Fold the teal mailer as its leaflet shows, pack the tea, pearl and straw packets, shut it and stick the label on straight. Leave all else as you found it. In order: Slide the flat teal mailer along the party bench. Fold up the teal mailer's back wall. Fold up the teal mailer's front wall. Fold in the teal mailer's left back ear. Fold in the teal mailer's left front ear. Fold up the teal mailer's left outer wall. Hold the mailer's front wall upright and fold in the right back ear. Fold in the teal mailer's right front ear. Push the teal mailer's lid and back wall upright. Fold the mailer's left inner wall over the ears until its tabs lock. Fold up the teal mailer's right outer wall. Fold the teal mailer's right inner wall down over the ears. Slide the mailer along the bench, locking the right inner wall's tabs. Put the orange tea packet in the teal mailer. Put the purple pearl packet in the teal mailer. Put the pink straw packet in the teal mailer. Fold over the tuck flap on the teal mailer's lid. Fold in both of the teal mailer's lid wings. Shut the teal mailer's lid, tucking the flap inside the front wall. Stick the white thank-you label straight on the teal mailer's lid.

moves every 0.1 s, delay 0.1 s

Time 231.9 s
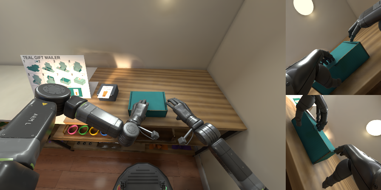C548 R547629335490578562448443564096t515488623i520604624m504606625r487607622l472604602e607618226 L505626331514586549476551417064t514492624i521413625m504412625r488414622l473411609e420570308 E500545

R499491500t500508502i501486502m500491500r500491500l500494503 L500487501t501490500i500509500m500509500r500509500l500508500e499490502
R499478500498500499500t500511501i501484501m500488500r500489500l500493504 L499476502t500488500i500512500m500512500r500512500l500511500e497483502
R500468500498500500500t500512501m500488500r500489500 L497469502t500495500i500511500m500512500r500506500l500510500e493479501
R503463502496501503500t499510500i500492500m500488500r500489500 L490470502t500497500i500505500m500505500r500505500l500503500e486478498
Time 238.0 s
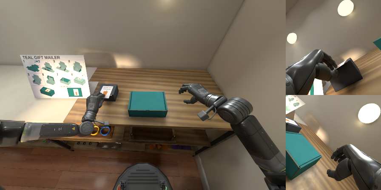C548 R557601339480587546465450579036t515521625i521572626m504572625r487574622l472575609e617608244 L436624358506550587497587450003t515463625i521445626m504446626r488448622l473444610e379572275 E500545

Lt500497499i500501499m500502499r500502499l500505499
Lt501492497i500502498m500503498
Lt501488495i500505497m500504497
R499500504499496498500 L500497500
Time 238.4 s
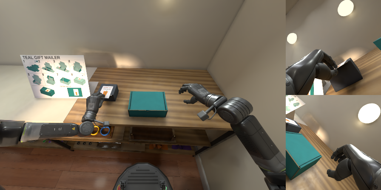C548 R557601339480587546465450579036t515521625i521572626m504572625r487574622l472575609e617608244 L436623358506550587497587451000t515461624i521446625m504446626r487448622l473449609e379572275 E500545

R496501510496490495500 L500493498m501506498r500502499
R495502516494485493500 L500488495t501491497r501503499e495491496
R495501517493483492500 L500484491e493489494
R495501517493482492500 L499476489i499506498m500503498
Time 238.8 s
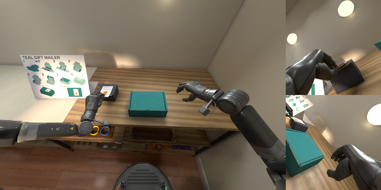C548 R555602343480591537450458576036t515521625i521572626m504572625r487574622l472575609e620603250 L436620356506550587497587450000t515459623i521447625m504448625r488449622l473449609e378571274 E500545

R494502517492482492500 L499467487
R493502517493483492500 L500457486
R493502516493483492500 L502454484
R494502516493483492500 L514462487e495487493
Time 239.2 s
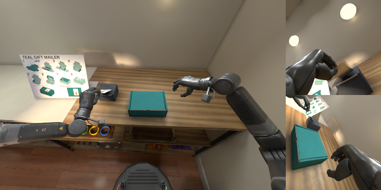C548 R553603349484596523429472564036t515521625i521572626m504572625r487574622l472575609e619596265 L436606351506550586497587450000t515459623i521447625m504448625r488451621l473449609e373565267 E500545

R494501516493483492500 L533478492e510496521
R494502517493483492500 L550492497500500500500
R494503518493483492500 L556497499500499500500
R493503518493483492500 L556497499e538517549
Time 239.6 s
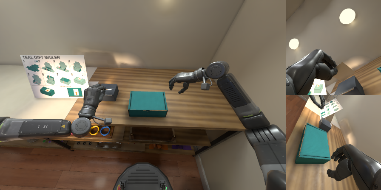C548 R550604356491599510412488547036t515521625i521572626m504572625r487573622l472575609e612592279 L450598348506550586498587450000t515459623i521447625m504448625r488451621l473449609e376563273 E500545

R493502516493483492500 L554497498500499500500e542516546
R494500511495486493500 L554495497e546516542
R497499505 L554496497500499500500e549517538
L554496497e551516533
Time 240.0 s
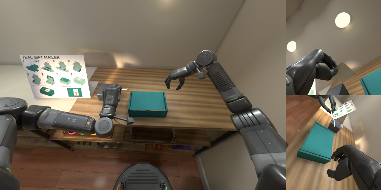C548 R548605361500600500404500527036t515521625i521572626m504572625r487573622l472575609e602586292 L473597347505550586498587450000t515459623i521447625m504448625r488451621l473449609e392570291 E500545

L554496497500499501500e554515529
L554495497e555513524
L555496497500499500500e556515520
R499499499500500500500 L554496497e553525510
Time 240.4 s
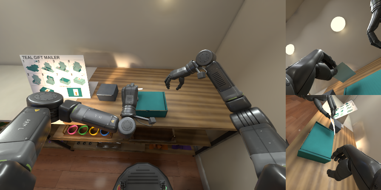C548 R548606361500600500404500527036t515521625i521572626m504572625r487573622l472575609e601586293 L494596347503550586498587450000t515459623i521447625m504448625r488451621l473449609e413576303 E500545

L554496497e551536500
L541496498e538532494
R499498499 L521498498501500500500
L504499499
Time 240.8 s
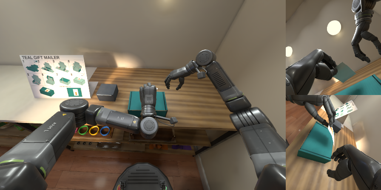C548 R548606361500600500404500527036t515521625i521572626m504572625r487573622l472575609e601586293 L514595346502551586499586449000t515459623i521447625m504448625r488451621l473449609e433587305 E500545

hold
L498499499
hold
hold
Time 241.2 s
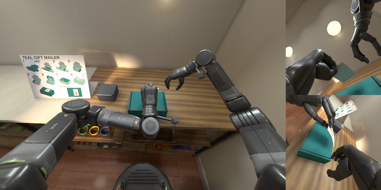C548 R548606361500600500404500527036t515521625i521572626m504572625r487573622l472575609e601586293 L514595346502550587499587450000t515459623i521447625m504448625r488451621l473449609e434589305 E500545

hold
L498498498
hold
hold
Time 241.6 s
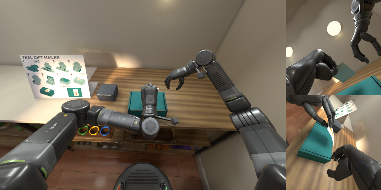C548 R548606361500600500404500527036t515521625i521572626m504572625r487573622l472575609e601586293 L514595346502550587499587450000t515459623i521447625m504448625r488451621l473449609e434589305 E500545

hold
R492500499 L499512499e499516492
R484502499 L499523499e498530483
R479503498 L498526498e497533480
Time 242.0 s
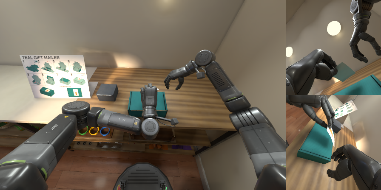C548 R546606361500600500404500527036t515521625i521572626m504572625r487573622l472575609e601586293 L514598346502550587499587450000t515459623i521447625m504448625r488451621l473449609e434590304 E500545

R479502498 L498519497
R480502498 L499515494
R478503498 L500513491
R466505498 L500513489499500499500e501514490
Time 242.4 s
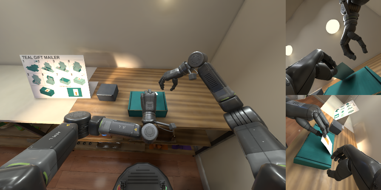C548 R538607361500600500404500527036t515521625i521572626m504572625r487573622l472575609e597587295 L514606344502550587499587450000t515459623i521447625m504448625r488451621l473449609e433600298 E500545

R452508497500500501500 L499513489498500500500e500518486
R444510497 L498513490495500500500e499516487
R448511497 L498512491492500500500e500509491
R467518497 L499513493489500500500e500505495
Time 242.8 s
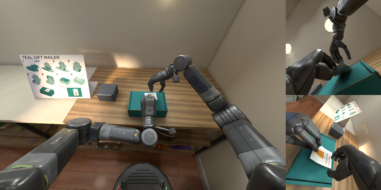C548 R520611360500600500404500527036t515521625i521572626m504572625r487573622l472575609e588590298 L513612340502554584499584446000t515459623i521447625m504448625r488451621l473449609e433606293 E500545

R488523496 L500512494489500500500
R499523497 L500508496492500500500
R501516498
R500508499
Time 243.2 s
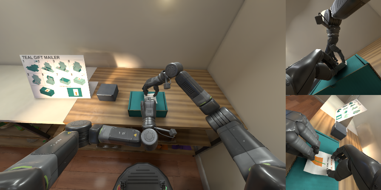C548 R514620359499600500404499528036t515521625i521572626m504572625r487573622l472575609e584594298 L513616338502564577499577436000t515459623i521447625m504448625r488451621l473449609e433608292 E500545

hold
Lt500493498
hold
Rt500501500 L500499500
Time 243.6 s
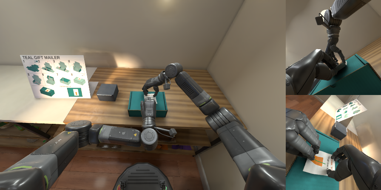C548 R514620360499600500404499528036t515521624i521572626m504572625r487573622l472575609e583594298 L513617339502564577499577436000t515459624i521447625m504448625r488451621l473449609e433608292 E500545

Lt500497499i500503499m500502499
Lt501500500i500501500m500501500
L499499499t500501500i500499500m500499500r500499500l500499500
Lt500502500i500498500m500498500r500498500l500498500
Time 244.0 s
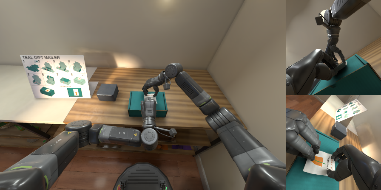C548 R514620360499600500404499528036t515520624i521572626m504572625r487573622l472575609e584594298 L514616339502564577499577436000t515460624i521447625m504448625r488451621l473449609e433608292 E500545

Rm500501500 Lt500502500i500497500m500497500r500497500l500497500
Rt500502500 Lt500503500i500497500m500496500r500496500l500496500
Lt500510500i500491500m500490500r500489500l499491500
Ri500501499 Lt500512500r500491500l499487500
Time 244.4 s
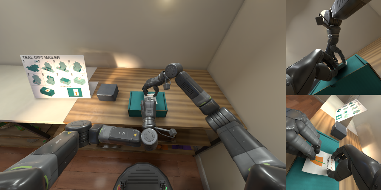C548 R514620360499600500404499528036t515521624i521572626m504572625r487573622l472575609e583594298 L513616339502564577499577436004t516462624i521443625m504444625r488447621l473445609e433608292 E500545

Rm500501501 Lt499512500r500490501
Ri500501500 Lt499509500r499494501l500494500
Lt498506500i500499500m500499500
Rt500504499m500500501 L500498498
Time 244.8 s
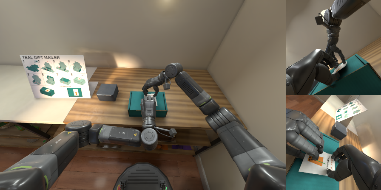C548 R514620359500600500404500527037t515520624i521573625m504572625r487573622l472575609e583594298 L513617339502564577499577436023t516474624i521436625m504436625r488436622l472434609e433608292 E500545

Rt500508499i500497500m500499500 L500497498t499499500
Rt501512498i500495499m500497499 L500498499t500495500
L499498495
Rt501508499m500499500 L499498488
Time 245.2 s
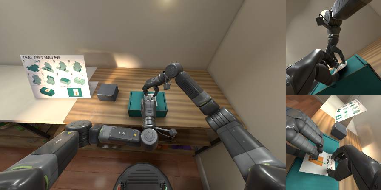C548 R514620360500600500404500528031t515524624i521570625m504571625r487573622l472575609e584594298 L514616338502564577499577436023t515474624i521436625m504436625r487435622l472433609e433608292 E500545

Rt500503500i500500501 L499498482
R499505499t500500501i500501501m500501501 L499499481e502512489
Rt500498501m500502501 L498500479e502518482
Ri500502500 L498502476e502521477
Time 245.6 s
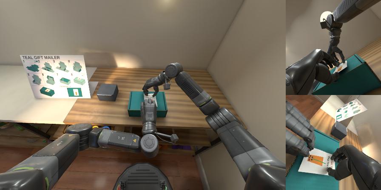C548 R514620360500600500404500528028t516526624i521569625m504570625r487573622l472575609e584594298 L514616331502564577499577436021t515472624i521436625m504436625r487435622l472433609e434610290 E500545

Rt500497500i500502500 L498506478499500500500e501520475
Ri500502500 L499514484497500500500e499520474
L498522492496500500500e497516477
Rt500498501 L498527498495500500500e496510485
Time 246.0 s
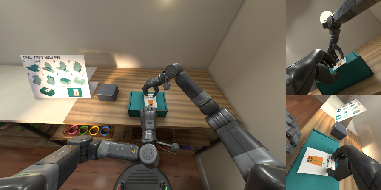C548 R514620360499600501404499527030t515525624i521570625m504570625r487573622l472575609e584594298 L513620324502566575499575434021t515472624i521436625m504435625r487435622l472433609e434619280 E500545

L497527502495500500500e496505491
L498521505496500500500e497502496
R500505494 L499513506
R500506485t500497500
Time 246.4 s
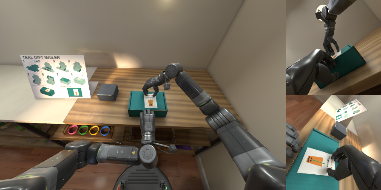C548 R514620360499600501404499528030t515525624i521571625m504570625r487573622l472575609e584594298 L512629324502570571499571430021t515472624i521436625m504436625r487435622l472433609e432621275 E500545

R500506477i500501500
R500506473 Lm500499501
R500506473
R500506473m500501500
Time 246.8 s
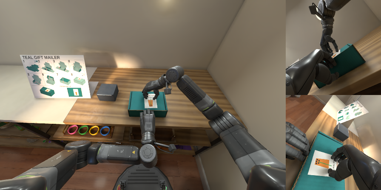C548 R514620352499600501404499528032t513524623i521571625m504571625r487573622l472575609e587597295 L513630325502571571499571429021t515472624i521436625m504436625r487435622l472433609e432621275 E500545

R501506474
R501506473
R500506474
R500506474t502499501 Lm500499500
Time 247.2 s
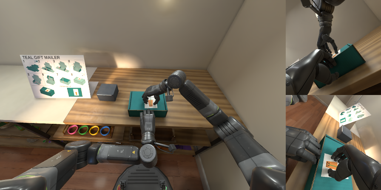C548 R514620342499600501404499528032t513524623i521572625m504572625r487573622l472575609e591600291 L512630325502571571499571429021t515472624i521436625m504436625r487435622l472433609e432621275 E500545

R500506479t502500500i500499500
R500506487 Lm500498501
Rt501500500
hold
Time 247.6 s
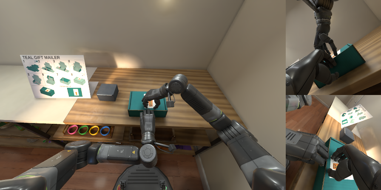C548 R513621336499600501404498528032t514524623i520571625m504571624r487573622l472575609e594602287 L512630325502571571499571429021t515472624i521436625m504436625r487435622l472433609e432621275 E500545

Rt501496501i501502501m500501501
Rm500502501
Rt502495502
Ri501503500m500502501 L500500502
Rt502496501i500502500m500502501
Lm500498500
hold
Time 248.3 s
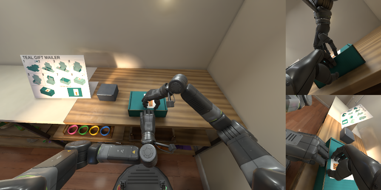C548 R513620336499600501404499527036t514522625i522573625m504572625r487573622l472575609e594601288 L513630325502570571499571430021t515472624i521436625m504436625r487435622l472433609e432621275 E500545

Ri500499500
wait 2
R501493502t501495500i500502500m500505501r500503500l500504500 L499499495t500503501i500495501m499493501r500496500l500495500
R504481504499501500500t501488500i500509500m500512501r500508500l500509500 L499496488t500509500i500490500m499486500r500490500l500490500
R515472506501505502500t500487499i500513500m500515500r500512500l501510500 L499490485t500514500i500485500m500483500r500489500l500485500
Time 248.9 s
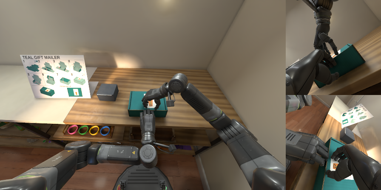C548 R514619336499600500404499528042t516517625i521574625m504575626r487575622l472577609e594601288 L512630324502571571499571430026t515473624i521433625m504432626r487433622l472431609e432622275 E500545

R529472505502510503500t499492500i500510500m500509500 L498484487t500517500i500484500m501485500r501487500l500484500
R541474505503514505500t499498500m500503500 L487480493499501500500r500488500e489495504
R546476506503515505500i500501500m500499500l500501500 L474479498499502501500i500494500e472489506
R547477507503516505500l500501500 L460480503498503501500m500499500e456484504
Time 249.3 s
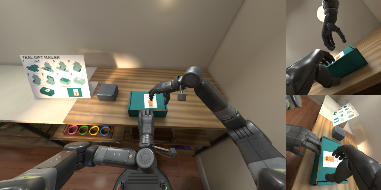C548 R526608339494600504409493541063t515508625i521586625m504587626r487586622l473586609e601597286 L509624320503571570498570429060t515491624i521416626m504415626r488417622l472413609e431622274 E500545

R547477507503516505500l500502500 L451481505497504500500e445479499
R547477506503516505500 L447481506497505500500e439474496
R544478505503515505500 L449481507497505500500e439467493
R528486503502510503500 L453483517495506501500e442459495
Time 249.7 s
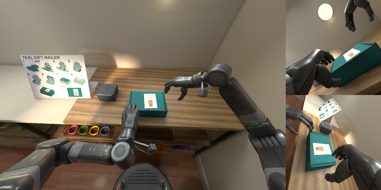C548 R545599342489599510421485560062t515508625i521586625m504586626r487586622l473588609e614593275 L490616321506574567493567426062t515492624i521415625m504414626r487414622l472412609e411614274 E500545

R510494501500504501500 L459485528493507501500e447451497
L460486536491508502500
L461486538490508502500
L461486538490508502500
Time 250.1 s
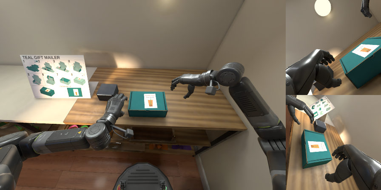C548 R550597342487599511426483565062t515508625i521586625m504586626r487586622l473588609e618592271 L474611333511581558484559421062t515492624i521415625m504414626r487414622l472412609e388595273 E500545

L464486535490508501500
L478490521
L491495508
hold
